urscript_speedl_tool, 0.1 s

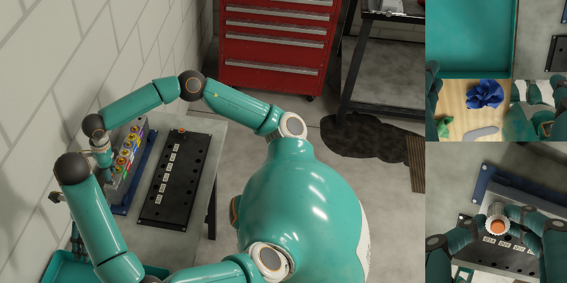R -335 1170 906, 2 100 1, -21 -1 98, 19, tips 0 -18 145, 12 17 146, -12 18 146. L -291 971 589, 0 100 0, 24 0 97, 126, tips 0 75 145, 12 -74 147, -12 -74 147. Base. Camera 1305, 0 74 67, 100 1 0

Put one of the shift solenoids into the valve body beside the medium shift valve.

speedl(in_tool([0.004, 0.000, 0.001, -0.02, -0.03, 2.14]), a=5) # right
rq_move(248) # right
set_thumb([0.000, 0.000, 0.000]) # right
set_index([0.000, 0.000, 0.000]) # right
set_middle([0.000, 0.000, 0.000]) # right
speedl(in_tool([0.000, 0.000, 0.000, 0.00, 0.00, 0.00]), a=5) # left
rq_move(0) # left
set_thumb([0.000, 0.000, 0.000]) # left
set_index([0.000, 0.000, 0.000]) # left
set_middle([0.000, 0.000, 0.000]) # left
set_base([0.000, 0.000, 0.00])
